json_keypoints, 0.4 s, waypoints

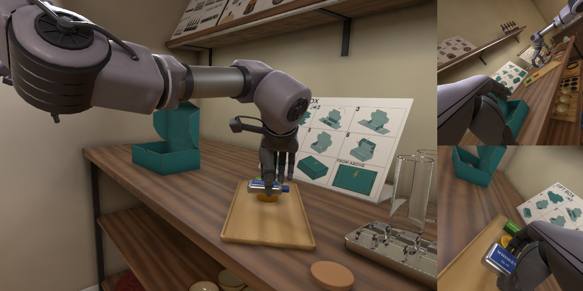R 524 -512 74, 6 3 -100, 86 50 7, 40, tips 15 18 124, 23 73 125, 5 74 125, -13 74 122, -33 69 109. L 395 140 208, 24 -36 -90, -51 74 -44, 96, tips 15 12 123, 26 -106 124, 5 -107 126, -16 -106 122, -40 -103 103. Base. Camera -3 -796 266, 76 62 -18, 63 -78 1
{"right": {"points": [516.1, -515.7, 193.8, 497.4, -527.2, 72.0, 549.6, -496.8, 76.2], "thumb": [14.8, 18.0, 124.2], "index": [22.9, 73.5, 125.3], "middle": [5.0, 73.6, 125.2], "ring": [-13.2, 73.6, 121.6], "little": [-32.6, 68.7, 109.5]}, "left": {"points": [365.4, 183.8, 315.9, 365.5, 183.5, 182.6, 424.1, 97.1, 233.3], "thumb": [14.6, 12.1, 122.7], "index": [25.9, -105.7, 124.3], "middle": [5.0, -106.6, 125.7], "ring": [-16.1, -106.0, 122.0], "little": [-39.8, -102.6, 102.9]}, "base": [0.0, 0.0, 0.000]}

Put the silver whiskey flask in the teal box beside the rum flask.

{"right": {"points": [516.5, -516.3, 240.6, 504.1, -523.7, 119.3, 543.5, -500.6, 122.5], "thumb": [16.8, 40.0, 120.2], "index": [21.9, 61.5, 123.3], "middle": [5.0, 67.6, 124.1], "ring": [-13.2, 71.6, 121.4], "little": [-33.0, 68.5, 109.4]}, "left": {"points": [365.6, 183.5, 315.8, 365.7, 183.3, 182.6, 424.3, 97.0, 233.3], "thumb": [14.7, 12.2, 122.7], "index": [25.9, -105.8, 124.7], "middle": [5.0, -106.7, 125.7], "ring": [-16.4, -106.6, 121.6], "little": [-40.0, -102.7, 102.9]}, "base": [0.0, -0.1, 0.000]}
